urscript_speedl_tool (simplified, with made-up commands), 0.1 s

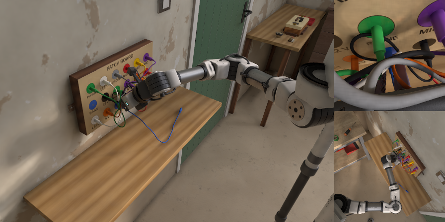R -137 614 832, -59 70 40, 56 -1 83, 12. Base. Camera 1608, 3 61 80, 100 -5 0

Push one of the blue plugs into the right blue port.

speedl(in_tool([0.000, 0.000, 0.000, 0.00, 0.00, 0.00]), a=5)
rq_move(202)
set_base([0.000, 0.000, 0.00])
